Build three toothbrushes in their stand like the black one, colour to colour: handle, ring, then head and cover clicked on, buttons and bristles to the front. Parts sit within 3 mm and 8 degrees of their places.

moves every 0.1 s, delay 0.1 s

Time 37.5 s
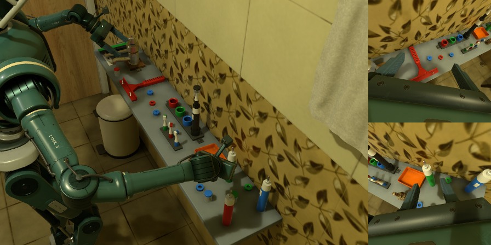C542 R532713438538564566587500450048e440669379 L437696580576564490487500401110e327688605

hold
hold
hold
R503507506
R507514514
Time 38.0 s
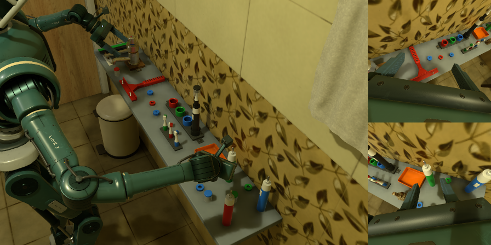C542 R532713438538564566587500450048e440670379 L437696580576564490487500401110e327688605

R511520521
R512522523
R511521522
R510518518
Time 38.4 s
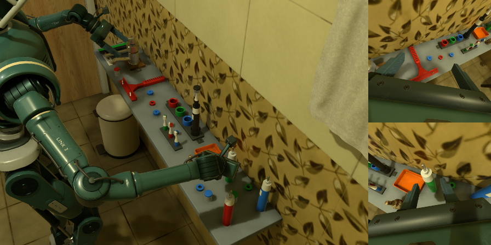C542 R537722447538564567587500450048e444678386 L437696580576564490487500401110e327688605

R508515515
R507512512
R504507507
hold
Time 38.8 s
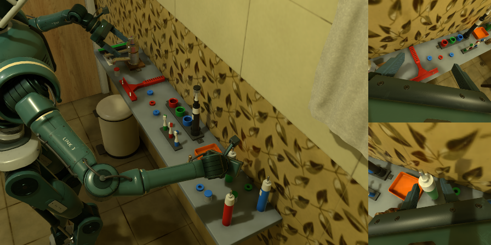C542 R540728453538564567587500450048e448684394 L437696580576564490487500401110e327688605

hold
R500500500500500500460
R500500500500500500460
R500500500500500500460
R500500500500500500461
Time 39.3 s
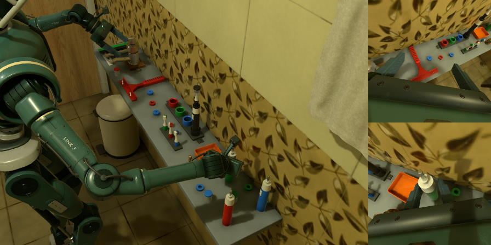C542 R541728453538564566587500450038e448684394 L437696580576564490487500401110e327688605

hold
hold
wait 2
R500491500
R499481501500501500500
